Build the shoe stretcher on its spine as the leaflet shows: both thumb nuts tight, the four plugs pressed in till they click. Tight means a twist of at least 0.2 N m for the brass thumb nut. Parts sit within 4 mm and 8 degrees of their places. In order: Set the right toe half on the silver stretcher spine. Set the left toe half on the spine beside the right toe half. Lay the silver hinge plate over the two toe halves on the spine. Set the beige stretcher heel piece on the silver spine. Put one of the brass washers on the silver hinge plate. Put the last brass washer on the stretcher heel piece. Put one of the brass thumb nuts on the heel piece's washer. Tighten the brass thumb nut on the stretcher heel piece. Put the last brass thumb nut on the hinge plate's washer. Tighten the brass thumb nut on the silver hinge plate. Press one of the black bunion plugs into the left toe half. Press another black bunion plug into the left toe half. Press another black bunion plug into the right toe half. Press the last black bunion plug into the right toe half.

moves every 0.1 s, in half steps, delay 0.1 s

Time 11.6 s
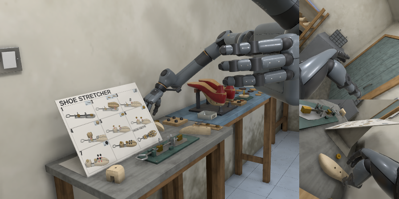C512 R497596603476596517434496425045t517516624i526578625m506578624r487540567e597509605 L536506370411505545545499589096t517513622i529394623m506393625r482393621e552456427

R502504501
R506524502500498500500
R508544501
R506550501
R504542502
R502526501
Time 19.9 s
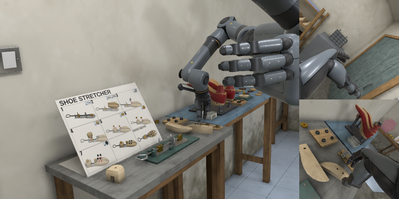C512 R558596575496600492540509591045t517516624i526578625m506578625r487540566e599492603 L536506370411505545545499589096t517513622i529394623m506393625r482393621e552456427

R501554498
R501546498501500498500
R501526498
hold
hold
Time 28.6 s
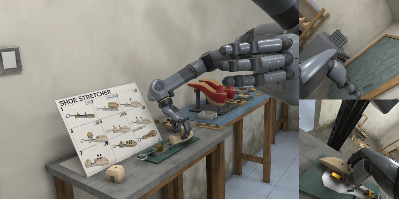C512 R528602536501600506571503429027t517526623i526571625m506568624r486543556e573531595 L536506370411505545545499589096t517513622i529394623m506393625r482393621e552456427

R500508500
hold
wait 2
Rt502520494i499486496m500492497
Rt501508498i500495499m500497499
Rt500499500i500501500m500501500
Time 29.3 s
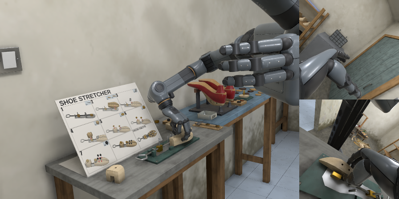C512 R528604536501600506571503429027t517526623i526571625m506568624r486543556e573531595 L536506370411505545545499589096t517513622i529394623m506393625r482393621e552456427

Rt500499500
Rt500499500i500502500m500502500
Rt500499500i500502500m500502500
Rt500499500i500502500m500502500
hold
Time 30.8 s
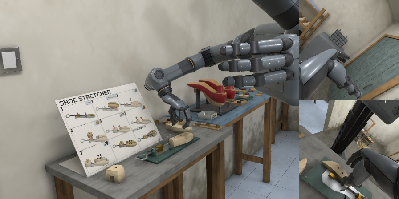C512 R528589538496600507582507443040t517518624i526575625m506575624r487540566e573524597 L536506370411505545545499589096t517513622i529394623m506393625r482393621e552456427

R495490552505470504500
R495494546505476504500t500498500i500502500m500502500
R494496545505478504500
R494498560507470503500t500497500i500503500m500503500
R491500581510460502500t500498500i500501500m500501500
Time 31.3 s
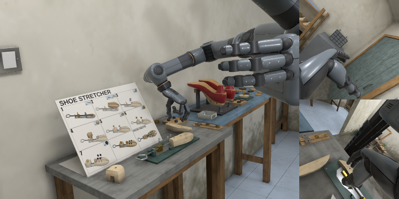C512 R526586552489599509594513468045t516516624i526577625m506578625r487540567e575518599 L536506370411505545545499589096t517513622i529394623m506393625r482393621e552456427

R490500589511458500500t500496500i500504500m500504500
R490502585509460499500t500498500i500501500m500501500
R491502566507468499500t500497500i500503500m500503500
R494502545508476497500
R493506543508478497500t501497500i500503500m500503500
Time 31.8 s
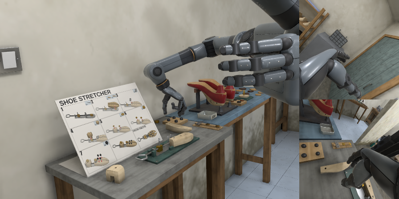C512 R523586574486598511599514504051t516513624i527581625m506581625r487540567e578513600 L536506370411505545545499589096t517513622i529394623m506393625r482393621e552456427

R492514549508472497500t501498500
R493528551509464495500t500497500i500503500m500503500
R495540548511460494500m500502500
R497544532511466494500
R498538514509474495500
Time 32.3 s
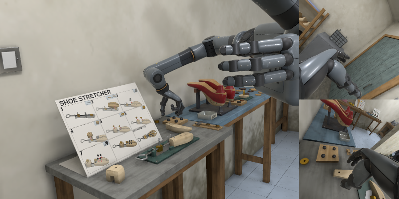C512 R522592587487598514594508534059t517509624i527584625m506585625r487540567e577513600 L536506370411505545545499589096t517513622i529394623m506393625r482393621e552456427

R498524504503486497500
hold
hold
hold
Ri500501500
Rt500496500i500505501m500489496
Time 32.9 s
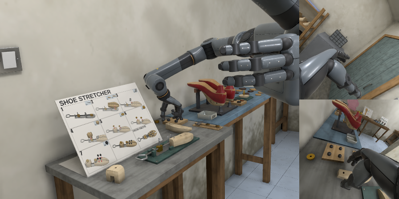C512 R521598589487598516589504545060t517509624i527585625m506585625r487540567e576516599 L536506370411505545545499589096t517513622i529394623m506393625r482393621e552456427

Rt500488500i501513501m500471483
Rt500482499i501515500m500463465
Rt500483498i501514498m500473459
Ri501508498m500486471
Rt501495499
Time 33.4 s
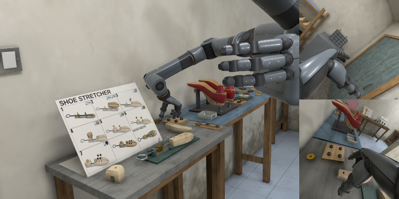C512 R521598589487598516589504545068t516490623i529603625m506546586r487540567e576515599 L536506370411505545545499589096t517513622i529394623m506393625r482393621e552456427

Rm500498493
hold
R500502500t500505502i500495501
R500510500500498500500t500507502
R499516502t499511502i499493501
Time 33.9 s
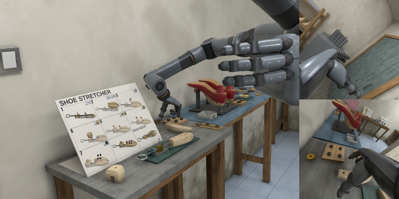C512 R521598589487598516589504545067t517489623i529602625m506544575r487540567e576516599 L536506370411505545545499589096t517513622i529394623m506393625r482393621e552456427

R499516502500498500500t500507500i500494500
R498516499t500509500i499491500
R498516499500498500500t500510500i499489500
R500516500t500503500i500496500m500500499
R499518502500498500500t500501500m500501500
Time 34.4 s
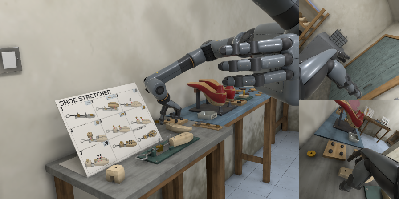C512 R521603589487598516588504547046t517504624i527589625m506544575r487540567e575518599 L536506370411505545545499589096t517513622i529394623m506393625r482393621e552456427

R499522502t500504500i500496500m500501500
R500528500t500511500i499490500m500500501
R501526498i499489500
R500514500t500509500i499489500m500499500
Rt500508500i500495500
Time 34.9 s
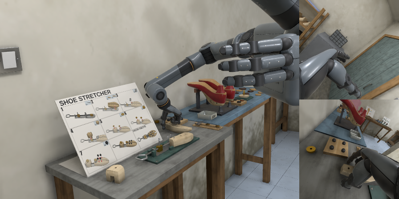C512 R521609589487598515588504547032t517513624i527580625m506544576r487540567e574521598 L536506370411505545545499589096t517513622i529394623m506393625r482393621e552456427

Ri500495500
Rt500499499i500496499m500500499
Rt500498500i500498500m500501500
Rt500503500i500494500
Rt500511500i499489500
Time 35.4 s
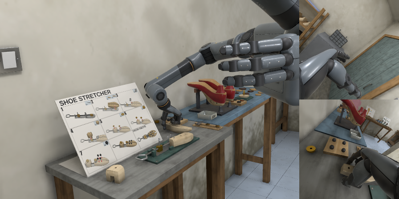C512 R521609589487598515588504547025t517516624i526573625m506544575r487540567e574521598 L536506370411505545545499589096t517513622i529394623m506393625r482393621e552456427

Rt500512500i499488500
Rt500512500i500495500m500499500
Rt500500499
Rt501503499i500495498m500499499r500500499
R500500500499500497500t501505498i499490497m500500497r500500497
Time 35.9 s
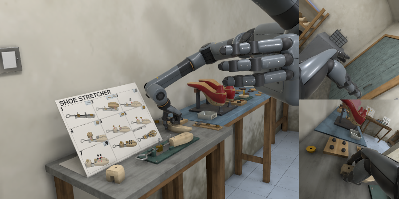C512 R521609589487598515588504547012t517526624i525565625m506544575r487540567e574521598 L536506370411505545545499589096t517513622i529394623m506393625r482393621e552456427

Rt501509498i499489497m500500497
R500500500500500500500t501510498m500500497r500500497
Rt501511498i499490497m500500497r500500497
Rm500500497r500500497
Rm500500497r500500497
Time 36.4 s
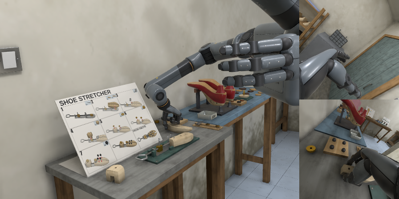C512 R521609589488598515588504547011t516526624i525562625m506544571r487540562e574521598 L536506370411505545545499589096t517513622i529394623m506393625r482393621e552456427

Rm500500497r500500497
R503492499
R506474496m500500497r500501498
R509460495
R512456497502500501500
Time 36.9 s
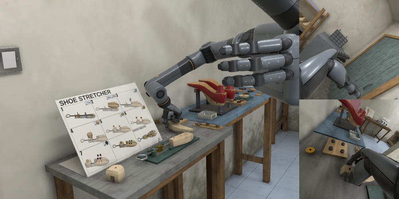C512 R522605589488598515588503547011t516526624i525562625m506544566r487541558e574520598 L536506370411505545545499589096t517513622i529394623m506393625r482393621e552456427

R512458497504500502500t503511498m500501498r500501499
R513458499503500503500
R513458501505500504500
R513462501505500504500
R513466501507500505500
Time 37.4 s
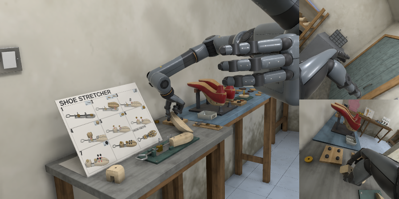C512 R525594589485597519588505548011t516526624i525562625m506545564r487542557e579513601 L536506370411505545545499589096t517513622i529394623m506393625r482393621e552456427

R514466504510500507500
R515464506511500509500
R515466506512500512500
R513470506514500513500
R512472507516502513500
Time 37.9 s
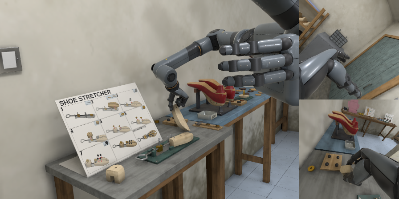C512 R528585590476593528587508549011t516526624i525562625m506545564r487542557e584505602 L536506370411505545545499589096t517513622i529394623m506393625r482393621e552456427

R509476508517502512500
R509480508515500511500
R507484505511500509500
hold
hold
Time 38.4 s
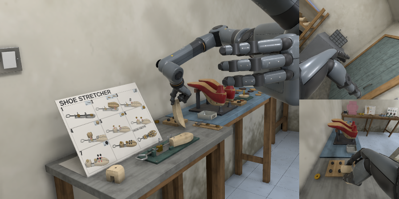C512 R530579592467586540586511549011t516526624i525562625m506545564r487542557e588501603 L536506370411505545545499589096t517513622i529394623m506393625r482393621e552456427

R500500500
hold
R501500498503500503500
R502502496511500509500
R502502494518500514500
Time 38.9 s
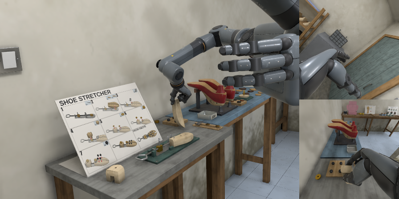C512 R530579592465584542586511549011t516526624i525562625m506545564r487542557e588501603 L536506370411505545545499589096t517513622i529394623m506393625r482393621e552456427

R501502492521500518500
R501502492519500517500
R501504494516500513500
R503504493511500509500
R508508492
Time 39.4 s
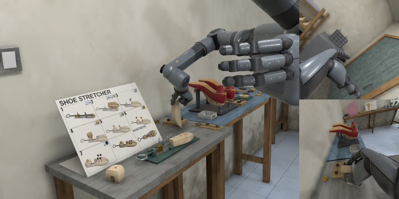C512 R530580591454571554584515552011t516526624i525562625m506545564r487542557e585505603 L536506370411505545545499589096t517513622i529394623m506393625r482393621e552456427

R513508490498500499500
R521504483495500496500
R525500478494500493500
R527502477492500492500
R530506476487500490500
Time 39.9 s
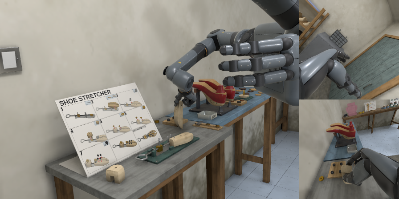C512 R535580586456572553584514552011t517526624i525562625m506545564r487542557e585506603 L536506370411505545545499589096t517513622i529394623m506393625r482393621e552456427

R533510473482500486500
R536518472478500480500
R536524472476500479500
R530526476477500482500
R521520483484500487500
